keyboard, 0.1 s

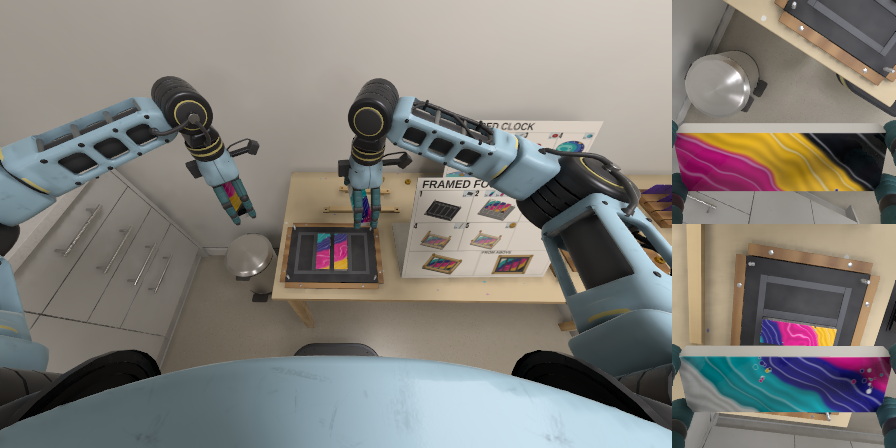R 56 416 330, -1 100 -1, 14 0 -99, 112, tips 19 -66 131, 19 68 130, -19 66 130, -19 -65 130. L -239 418 343, 0 100 0, 50 0 -87, 112, tips 18 65 131, 19 -68 129, -19 -68 130, -19 65 131. Base. Head 0 57. Camera 647, 0 84 54, 100 0 0

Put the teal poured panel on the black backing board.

R> a17 f21 s3 e1 j1 x10 L> f13 w3 x10
